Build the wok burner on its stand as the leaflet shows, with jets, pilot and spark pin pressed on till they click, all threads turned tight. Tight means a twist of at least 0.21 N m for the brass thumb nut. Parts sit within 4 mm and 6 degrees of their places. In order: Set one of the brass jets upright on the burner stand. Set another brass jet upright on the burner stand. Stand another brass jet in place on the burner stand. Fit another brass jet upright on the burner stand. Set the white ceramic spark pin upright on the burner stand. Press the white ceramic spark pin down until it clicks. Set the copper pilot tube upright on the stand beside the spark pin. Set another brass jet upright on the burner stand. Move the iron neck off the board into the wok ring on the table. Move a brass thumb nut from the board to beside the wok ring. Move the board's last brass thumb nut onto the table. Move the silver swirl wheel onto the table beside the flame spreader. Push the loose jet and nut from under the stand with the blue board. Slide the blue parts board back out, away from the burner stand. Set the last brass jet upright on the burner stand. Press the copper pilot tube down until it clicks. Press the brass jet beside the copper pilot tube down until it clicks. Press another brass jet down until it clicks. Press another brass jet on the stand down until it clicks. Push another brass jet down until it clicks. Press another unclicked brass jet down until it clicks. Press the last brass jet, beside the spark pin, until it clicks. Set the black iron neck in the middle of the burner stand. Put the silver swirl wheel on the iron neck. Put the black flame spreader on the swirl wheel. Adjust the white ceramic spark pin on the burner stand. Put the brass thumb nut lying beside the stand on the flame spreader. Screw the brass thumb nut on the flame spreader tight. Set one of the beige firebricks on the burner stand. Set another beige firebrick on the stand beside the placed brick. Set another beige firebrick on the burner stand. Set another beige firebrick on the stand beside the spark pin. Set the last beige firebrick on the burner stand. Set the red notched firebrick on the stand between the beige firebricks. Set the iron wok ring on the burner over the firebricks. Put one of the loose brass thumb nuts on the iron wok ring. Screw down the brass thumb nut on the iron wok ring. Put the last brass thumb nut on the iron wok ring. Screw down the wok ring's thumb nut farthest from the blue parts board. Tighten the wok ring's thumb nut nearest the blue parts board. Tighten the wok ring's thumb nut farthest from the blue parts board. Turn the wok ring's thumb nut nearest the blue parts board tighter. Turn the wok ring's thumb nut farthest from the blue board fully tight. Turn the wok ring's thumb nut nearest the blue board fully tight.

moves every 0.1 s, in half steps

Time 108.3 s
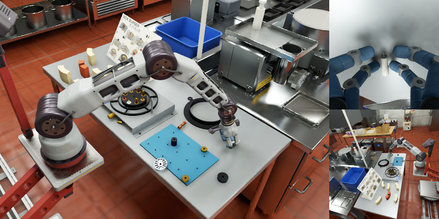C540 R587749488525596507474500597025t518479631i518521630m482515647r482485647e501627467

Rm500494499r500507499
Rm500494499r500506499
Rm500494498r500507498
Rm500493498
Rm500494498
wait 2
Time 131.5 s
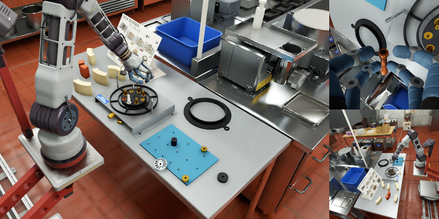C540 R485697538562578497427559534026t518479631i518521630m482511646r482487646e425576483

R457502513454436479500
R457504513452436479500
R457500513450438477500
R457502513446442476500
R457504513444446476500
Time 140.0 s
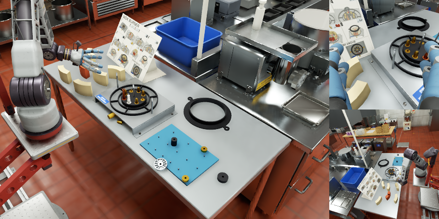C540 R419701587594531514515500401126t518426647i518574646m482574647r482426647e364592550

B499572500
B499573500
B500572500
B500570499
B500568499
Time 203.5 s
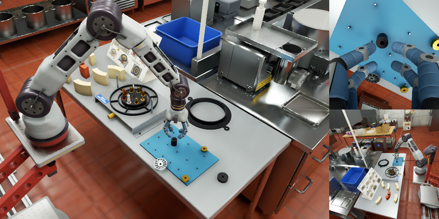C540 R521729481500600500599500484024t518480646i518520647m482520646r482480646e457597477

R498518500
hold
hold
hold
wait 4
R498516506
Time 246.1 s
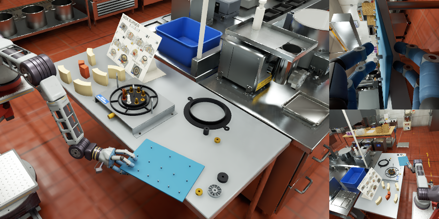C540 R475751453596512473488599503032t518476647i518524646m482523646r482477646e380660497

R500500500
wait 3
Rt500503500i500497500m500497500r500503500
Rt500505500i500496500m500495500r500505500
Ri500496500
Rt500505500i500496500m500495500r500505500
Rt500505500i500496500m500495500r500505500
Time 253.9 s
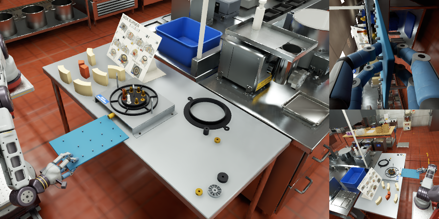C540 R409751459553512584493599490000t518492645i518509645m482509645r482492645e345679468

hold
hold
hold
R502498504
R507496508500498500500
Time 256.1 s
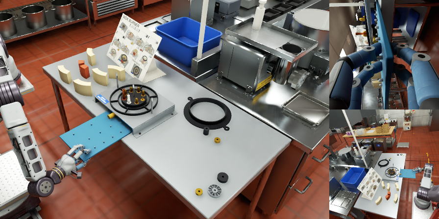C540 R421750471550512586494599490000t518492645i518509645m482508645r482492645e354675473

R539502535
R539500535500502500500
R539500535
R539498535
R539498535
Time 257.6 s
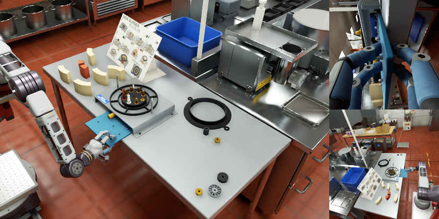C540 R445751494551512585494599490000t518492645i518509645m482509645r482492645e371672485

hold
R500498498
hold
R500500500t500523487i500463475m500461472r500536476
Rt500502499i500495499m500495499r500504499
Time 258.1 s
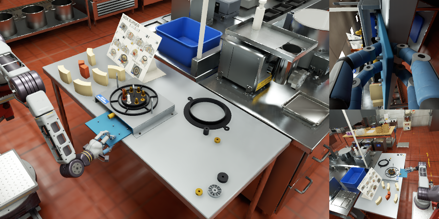C540 R445750494551512585494599490001t518492645i518509646m482508645r482492645e371672485

Rt500499500i500500501m500500501r500501500
Ri500500499m500500499r500500499
Rt500500499i500500499m500499499r500500499
R500500500t500500499m500499498
Rt500496500i500502499m500502499r500497500
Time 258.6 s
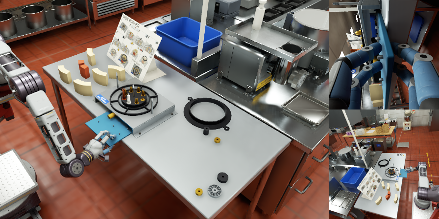C540 R445751494551512585494599490006t518490645i518512646m482512646r482490645e371672485

Rt500490501i500509500m500509500r500490501
Rt500486501i500515499m500514500r500485500
Rt500486501i500515500m500515501r500485501
Rt500488501i500513501m500513501r500487501
Rt500489501i500511501m500511501r500488501
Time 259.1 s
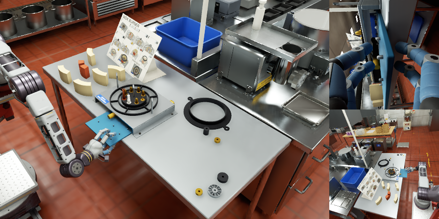C540 R445751494551512585494599490039t518472646i518527646m482527646r482473646e370672485

Rt500488500i500511500m500511500r500488500
Rt500488500i500511500m500512500r500488500
Rt500490500i500510500m500511500r500489500
Ri500507500r500493500
Rt500498500
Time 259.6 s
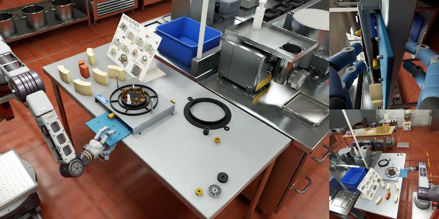C540 R445751494551512585494599490070t518456647i518542647m482543647r482457647e371672485

hold
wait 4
R496500494
R489498483
R482496469
R475494456
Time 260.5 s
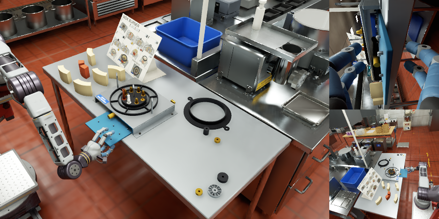C540 R443750490551512585494599490071t518456647i518544647m482544647r482456647e369673484

R469490452498500502500
R463484456494502504500
R464478472489506509500
R464472501483512515500
R466466524475516520500
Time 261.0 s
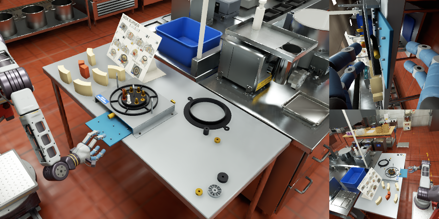C540 R434746482554522581487598483071t518456647i518544647m482544647r482456647e362661479

R462462533471518522500
R463462539472518524500
R467464546471520522500
R481474545477518518500
R499494536487510511500
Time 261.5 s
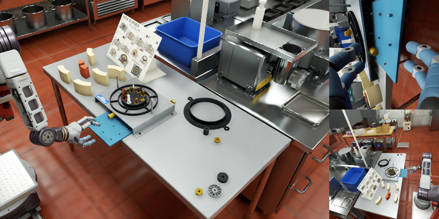C540 R425738491560549563466587465071t518456647i518544647m482544647r482456647e357625490

R512506525
R509506511
R502502504500500500500
hold
hold
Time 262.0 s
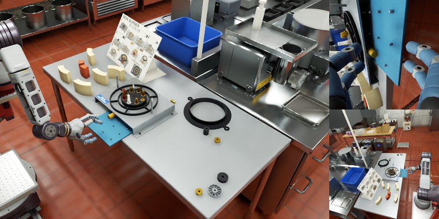C540 R427739495560553560462585463071t518456647i518544647m482544647r482456647e359623492

R504502504
R509504509
R513506515
R518506521
R524504524
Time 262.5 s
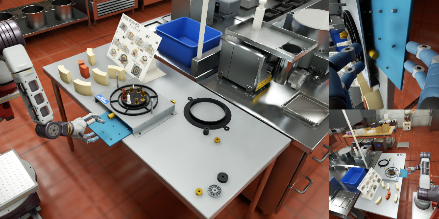C540 R429740498560553560462585463071t518456647i518544647m482544647r482456647e361624494

R526500526
R528498526
R528500528m500499500
R528500528500502500500
R526500528
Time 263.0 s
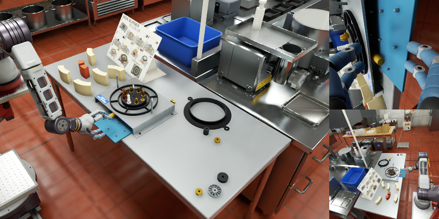C540 R436740505560553559462585463073t518456647i518545646m482545646r482456647e366624499

R526498528m500498500
R528498526i500498500
R528500526
R526500526
R526500526502502498500m500497500
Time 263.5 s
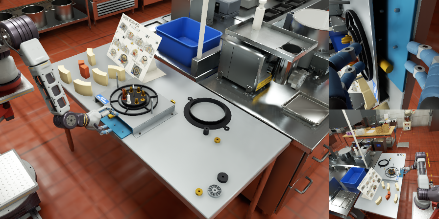C540 R443739512560554559462584463073t518456647i518545646m482545646r482456647e370623504

R524500524
R519500519i500498501
R513500513
R506500506
R502500502500500500500i500498500
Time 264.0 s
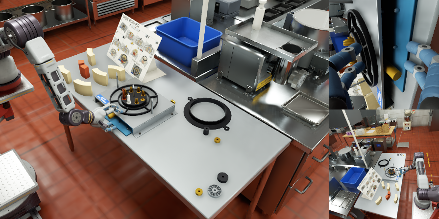C540 R447739516561553559462585463072t518456647i518544647m482544646r482456647e373624507

Ri500498500
hold
Rm500500501
R496496494m500501500
R491490491
R502474498i500501500
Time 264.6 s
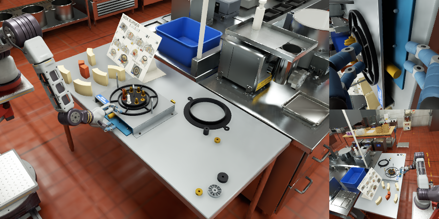C540 R446738516561553559462585463070t518456647i518543647m482543647r482456647e372623506

R517460509
R525452516
R525452518
R521460515
R515470509
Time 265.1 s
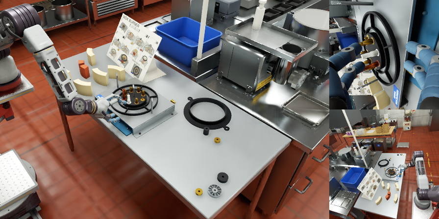C540 R452726519561553559462585463071t518456647i518543647m482544647r482456647e371616512

R508484505
hold
R500500500
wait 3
Rt500519500i500518500m500516500r500519500
Ri500517500
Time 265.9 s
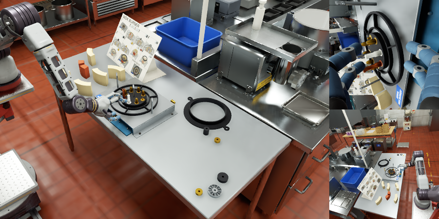C540 R453725520561553559462585463071t518460647i518547648m482546647r482459647e370615513

Ri500524496m500523497
Ri500523494m500522495
Ri500520494m500519495
Ri500515496m500515496
Ri500511497m500511497
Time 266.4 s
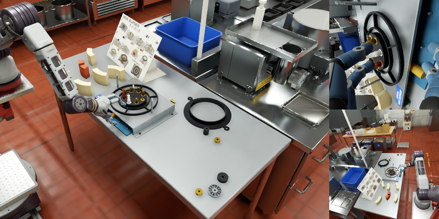C540 R453725520561553559462585463086t518475647i518577642m482576643r482475647e370615513

Ri500510497m500510497
Ri500510496m500509497
Ri500510494m500509496
Rm500509495
hold
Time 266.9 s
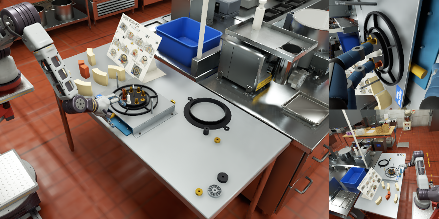C540 R453725520561553559462585463103t518475647i518594635m482593637r482475647e370615513

R502502502
R511506511
R519510521
R528512528502502498500
R530510530506502496500
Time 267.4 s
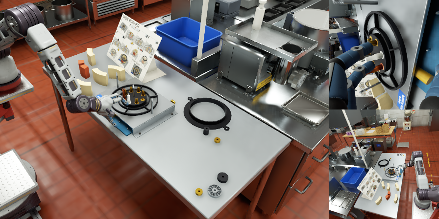C540 R456727523562552559462585464105t518475647i518596634m482596634r482475647e373616515

R526506526511500489500
R517500515519500479500
R502496502528500470500
R489496489532500466500i500501500
R495498480524500474500i500502499m500502498
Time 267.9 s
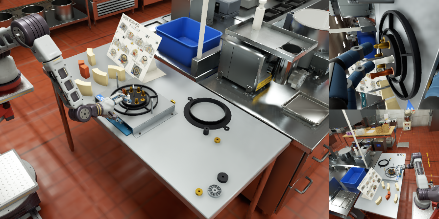C540 R459725526569528566480596481104t518475647i518595635m482595635r482475647e377626510

R507502479513500485500m500504497
R513502483i500506496m500506496
R511504485i500507495m500507495
R507504491i500509493m500508493
hold
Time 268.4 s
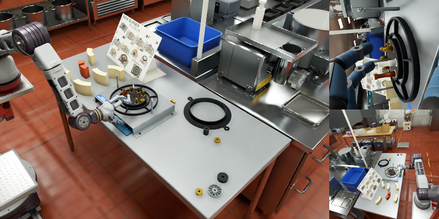C540 R461725523571520568485598487104t518475647i518595636m482595635r482475647e378631507

hold
Ri500503497m500507494
Ri500506494m500509492
R508506501494500500500i500505495
R510506503490500505500i500503496
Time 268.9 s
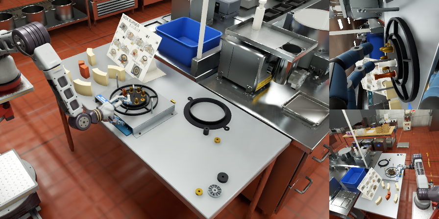C540 R461725523571521567484598487104t518475647i518595635m482595636r482475647e378631507

R515510507483498513500i500505496
R517512511477498518500i500509493m500508492
R517512511473500522500
R513514507473500522500i500502500m500503497
R500514496479500518500i500500502m500509492
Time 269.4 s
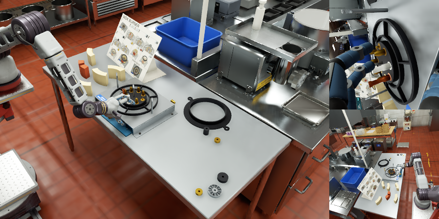C540 R464727525565545562467589470103t518475647i518594635m482595636r482475647e377623514

R487510485485500511500i500499502
R476508474i500504497m500509492
R468506468496498502500i500508494
R463504464i500509492
R463504464
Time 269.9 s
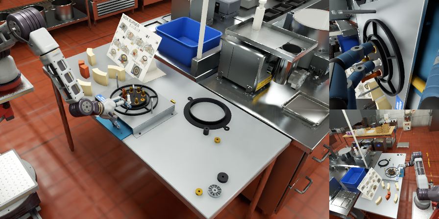C540 R458728519562552559463585463102t518475647i518594637m482593637r482475647e374620512

R463504464
R461504465i500509492
R463504464i500509492
R466504466
R472504474
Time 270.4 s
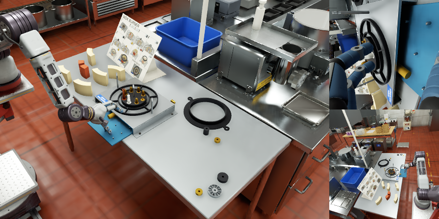C540 R449728510562552559463585463104t518475647i518595636m482594637r482475647e369619506

R479504481
R487504489
hold
hold
hold
R498494500500502502500
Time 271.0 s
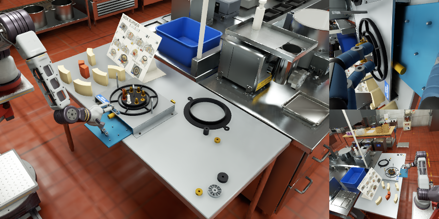C540 R447728508562552559463585463104t518475647i518595636m482594636r482475647e367618505

R498482500
R494474494500500502500i500501499m500507494
R483474483
R464480466m500502498
R453488455m500499500
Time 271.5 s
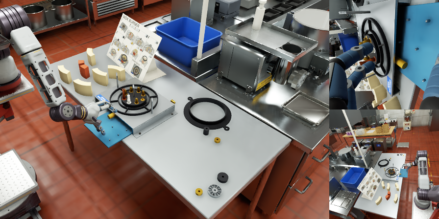C540 R443723504561553558462585463104t518475647i518595635m482599632r482475647e363614504

R457494459
R472496474
R487498489m500504497
R496500496
Rm500504497
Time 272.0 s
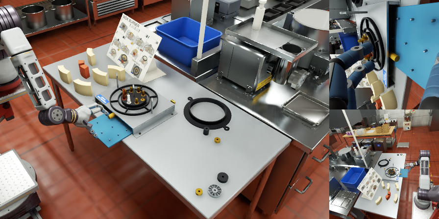C540 R436722498561553558462585463104t518475647i518595636m482596635r482475647e359613501

Rm500500499
Ri500500499m500497502
Ri500493505m500488508
Ri500495504m500483510
Ri500490506m500479511
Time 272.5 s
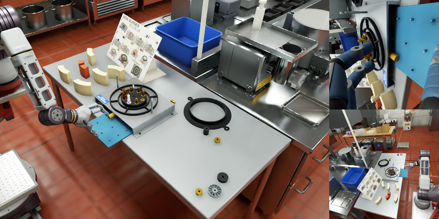C540 R436722498561553559462585463097t518475647i518589640m482588640r482475647e359613501

Ri500474512m500472512
Ri500473512m500471509
Ri500475509m500471507
Ri500483504m500479503
Rm500484500
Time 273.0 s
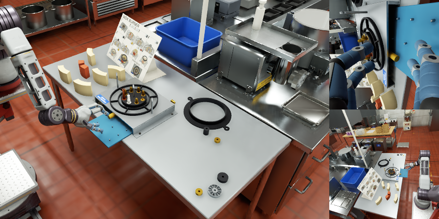C540 R436722498561553559462585463066t518475647i518558653m482549653r482475647e359613501

Ri500491500m500489499
Ri500491500m500490498
Ri500491499m500491497
Ri500491499m500491497
R500500498t500501500i500521494m500489495r500501500
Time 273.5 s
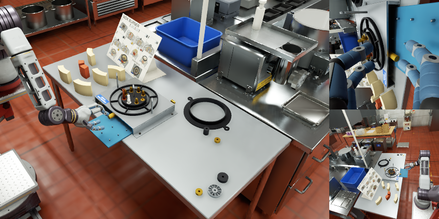C540 R436722498561553559462585463052t518475647i518543653m482532650r482475647e359613501

R499508488504496498500i500525494
R498516474510492493500i500519494
R495532452519484487500i500503496
R489542435527478480500i500493498
R487552425530478476500i500490499
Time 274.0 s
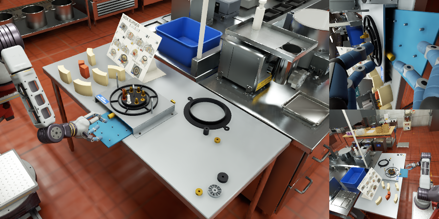C540 R436726491559543569470590469070t518476647i518562647m482524646r482476647e360630489

R487552429530480474500i500490500
R490558441526484476500i500489500
R495566460523488480500i500489500
R505570492513492489500i500488500
R513568519i500488500
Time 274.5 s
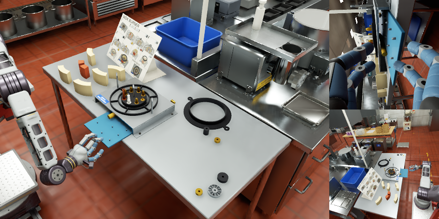C540 R434743477552513585493599489052t518476647i518544646m482524646r482476647e361669478

R523546537i500488500
R529524544500502500500i500488500
R531510548i500488500
R529506546t500502500i500499500m500498500r500503500
R525506540t500507498i500494498m500490497r500510497
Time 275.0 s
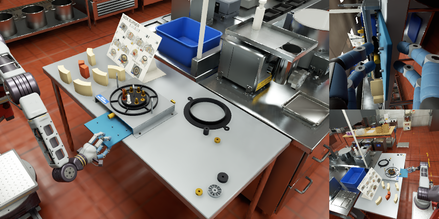C540 R440750487552512584493599490037t518476647i518529647m482524646r482476647e367672482

R520504531t500499500i500495500m500500501r500499500
R511502517r500497500
R502500506t500496501m500505501
hold
Rm500501500
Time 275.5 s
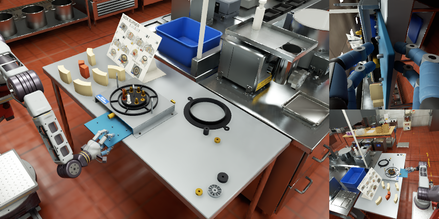C540 R443750492552512584493599490032t518476647i518524647m482524646r482476646e369671484

Rt500502500i500499500m500498500r500501500
Rt500505500i500495500m500496500r500504500
Rt500505500m500495500
Rt500505500i500495500m500495500r500504500
Rt500505500i500495500m500495500r500504500
Rt500505500i500495500m500495500r500504500
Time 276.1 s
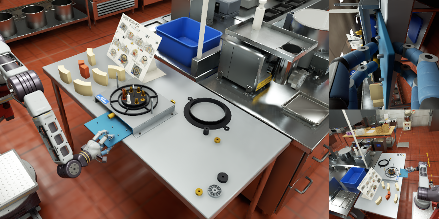C540 R443750492552513584493599490019t518483647i518518647m482518646r482481646e369671484

Rt500505500i500495500m500495500r500504500
Rt500505500i500495500m500495500r500504500
Rt500505500i500495500m500495500r500504500
Rt500505500i500495500m500495500r500504500
Rt500505500i500495500m500499500r500504500
